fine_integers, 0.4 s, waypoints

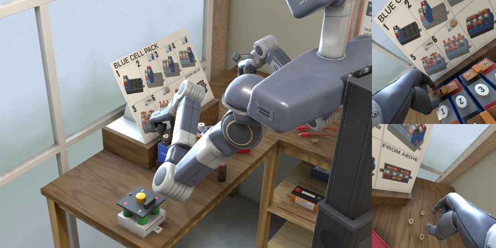R 624 -296 172, 0 0 -100, 96 -29 0, 16, tips 15 25 124, 16 69 125, 7 43 74, -10 40 66, -21 39 60. L 539 134 145, 0 0 -100, -96 -29 0, 6, tips 13 -31 123, 19 -61 125, 7 -45 70, -10 -42 62, -22 -41 56. Base. Camera -666 954 1085, 68 -51 -52, -60 -80 1
62386,-29591,17245,25179,18698,16,1601,1521,2479,12410,1564,6872,12532,668,4288,7383,-972,3984,6584,-2104,3942,5951,53920,13395,14517,25227,-18660,17,645,1315,-3122,12339,1851,-6074,12549,682,-4462,6959,-986,-4188,6208,-2202,-4112,5554,0,0,0

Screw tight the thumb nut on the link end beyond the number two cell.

62389,-29589,17244,25177,18697,16,1601,1535,2517,12413,1561,6825,12533,666,4295,7401,-977,3975,6574,-2079,3945,5964,53908,13423,14472,25223,-18658,6,0,1049,-4858,12036,2191,-4409,12053,675,-4467,6891,-986,-4189,6223,-2185,-4112,5556,4,-11,-1
